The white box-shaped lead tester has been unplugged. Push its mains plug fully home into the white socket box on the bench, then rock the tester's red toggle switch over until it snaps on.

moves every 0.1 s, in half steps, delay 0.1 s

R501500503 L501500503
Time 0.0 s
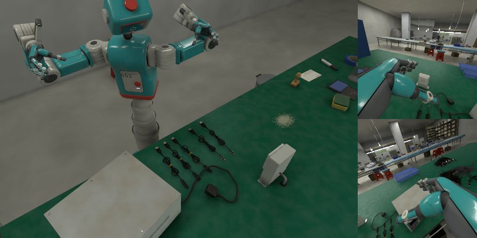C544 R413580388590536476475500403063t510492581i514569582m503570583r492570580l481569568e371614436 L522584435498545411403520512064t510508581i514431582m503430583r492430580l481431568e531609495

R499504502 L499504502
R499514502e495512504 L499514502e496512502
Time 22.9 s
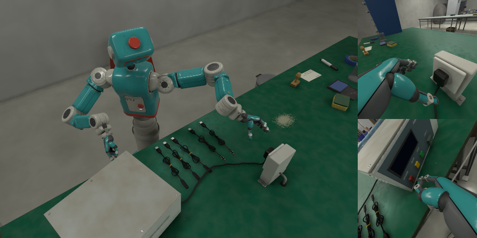C544 R445672382592525471462551423000t521552563i519572580m503527542r494525539l485525536e380674435 L574651389536568437411506455064t510508581i514430582m503430583r492429580l481431567e537629456

R516500484
R517498482 L500498504
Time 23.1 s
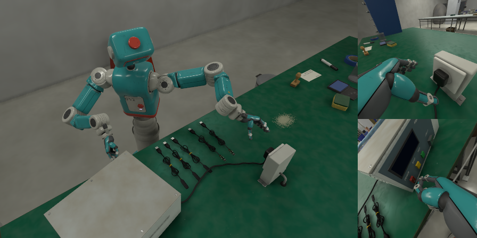C544 R446672381592525471462551423000t521552563i519572580m503527542r494525539l485525536e381674434 L574651389536568437411506455064t510508581i514430582m503430583r492429580l481431567e537629456

R514498488
R511498493
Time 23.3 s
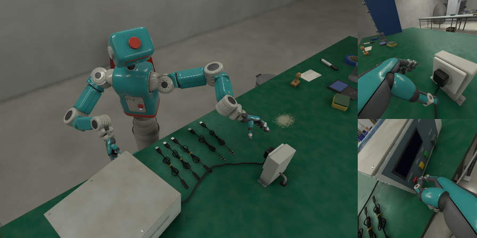C544 R448672379592525471462551423000t521552563i519572580m503527542r494525539l485525536e383674432 L574651389536568437411506455064t510508581i514430582m503430583r492429580l481431567e537629456

R509496493
R511496493501500498500i501499501
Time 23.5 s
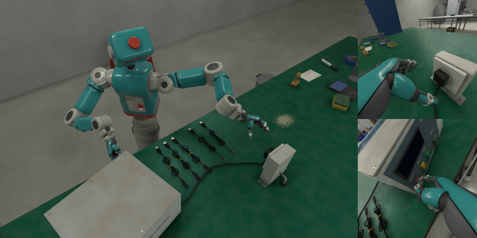C544 R449671378592525471462551423000t521552563i518573580m503527542r494525539l485525536e384674431 L574651390536568437411506455064t510508581i514430582m503430583r492429580l481431567e537629456

R514498492
R508498495 L499500502
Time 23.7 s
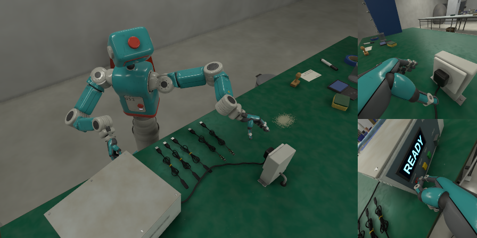C544 R450671377592525470462551423000t521552563i518572580m503527542r494525539l485525536e385674430 L574651390536568437411506455064t510508581i514430582m503430583r492429580l481431567e537629456

Ri502500500
hold
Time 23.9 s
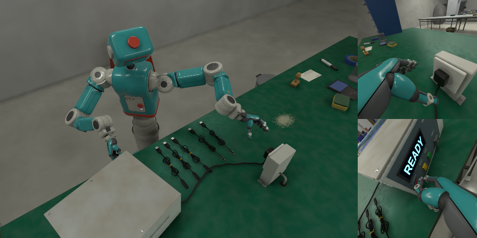C544 R450671377592525470461551424000t521552563i518572581m503527542r494525539l485525536e386673430 L573651390537568437411506455064t510508581i514430582m503430583r492429580l481431567e537629456

hold
R492500514
R474494528500496500500i503502499
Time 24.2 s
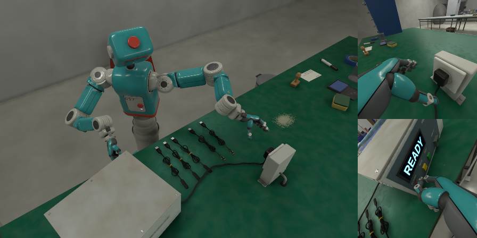C544 R450671377592525470461551424000t521552563i518571580m503527542r494525539l485525536e386673430 L573651390537568437411506455064t510508581i514430582m503430583r492429580l481431567e537629456

R455474540507498509500i500501500
R447454545513498517500 L496494507
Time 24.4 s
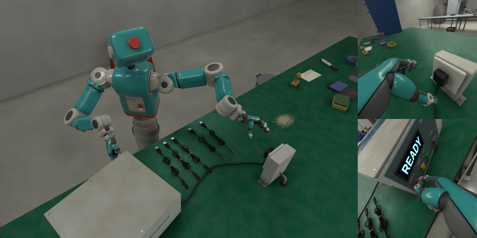C544 R448671379592525471462552423000t521552563i520572580m503527542r494525539l485525536e383673432 L574652389536569437411506455064t510508581i514430582m503430583r492429580l481431567e537629456

R449444542519500523500
R458442535521500524500
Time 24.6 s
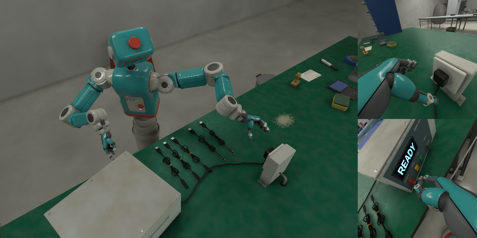C544 R442666383591532472459553426000t521552563i520573580m503527542r494525539l485525536e378669432 L574651389536568437411506455064t510508581i514430582m503430583r492429580l481431567e537629456

R466450529517498522500
R476464521513498517500
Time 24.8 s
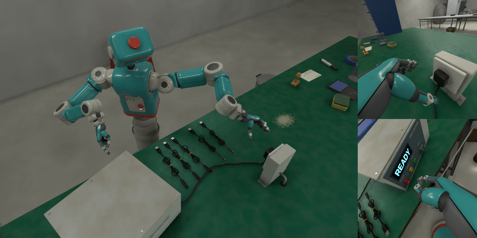C544 R438661387587542475454554430000t521552563i519573580m503527542r494525539l485525536e376663431 L574651389536568437411506455064t510508581i514430582m503430583r492429580l481431567e537629456

R486480512
hold
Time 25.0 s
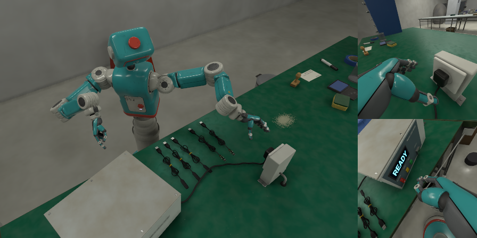C544 R435657389584549478451554432000t521552563i519573580m503527542r494525539l485525536e375658430 L574651389536568437411506455064t510508581i514430582m503430583r492429580l481431567e537629456

R498498503500500500500
hold
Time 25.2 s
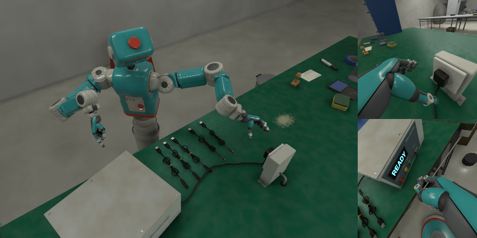C544 R434656390584550478450555433000t521552563i519573580m503527542r494525539l485525536e375657429 L574651389536568437411506455064t510508581i514430582m503430583r492429580l481431567e537629456

hold
hold
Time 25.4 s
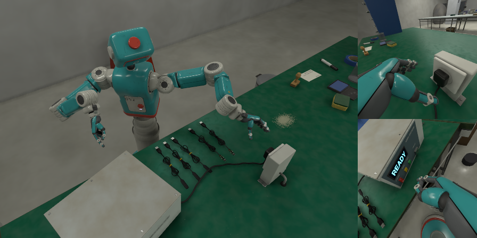C544 R434656390584550478450555433000t521552563i519573580m503527542r494525539l485525536e375657429 L574651389536568437411506455064t510508581i514430582m503430583r492429580l481431567e537629456

R499500502
hold
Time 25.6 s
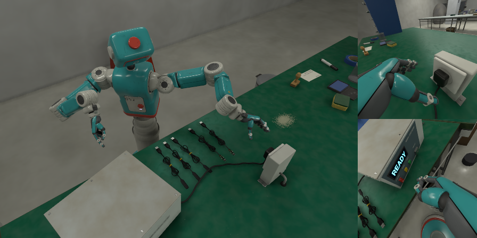C544 R435656390584550478450555433000t521552563i519573580m503527542r494525539l485525536e375657429 L574651389536568437411506455064t510508581i514430582m503430583r492429580l481431567e537629456

R499500502
hold
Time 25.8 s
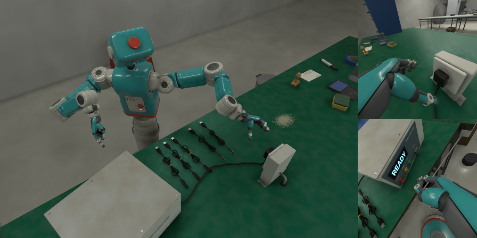C544 R435656390584550478450555433000t521552563i519573580m503527542r494525539l485525536e375657429 L574651389536568437411506455064t510508581i514430582m503430583r492429580l481431567e537629456

hold
hold
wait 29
done
